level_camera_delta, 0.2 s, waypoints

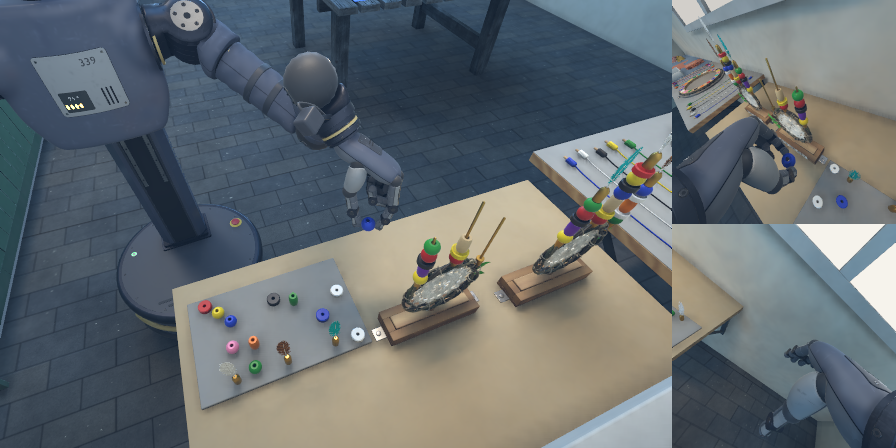R -514 327 170, 0 100 0, 41 0 -91, 96, tips 15 -12 123, 21 106 124, 4 106 125, -13 107 122, -28 104 102. L 60 420 352, -5 94 -33, -99 0 15, 10, tips 15 -28 124, 15 -62 125, 7 -44 68, -10 -41 60, -21 -41 55. Base. Camera 1362, 1 77 64, 100 -2 0

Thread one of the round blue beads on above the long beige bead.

R500500500t500500500 L540461494500500500490t500495499i501504499m500500500r500500500l501500500 B500500500
